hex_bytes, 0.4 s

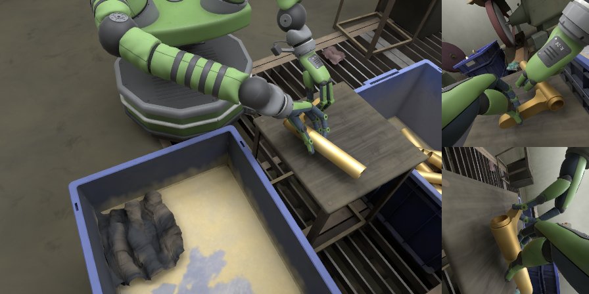R 256 736 560, 51 74 -44, 65 0 76, 41, tips 14 17 148, 24 72 144, 7 75 145. L 260 725 693, 3 99 -16, -70 14 70, 12, tips 14 -35 146, 22 -62 144, 6 -62 144. Camera 1271, 0 80 60, 100 0 0

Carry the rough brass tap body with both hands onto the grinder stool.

8809A3914800800800C8480080080080080080080080080064B7E68FD80F7FD7E8FFF800800800800800800800800800
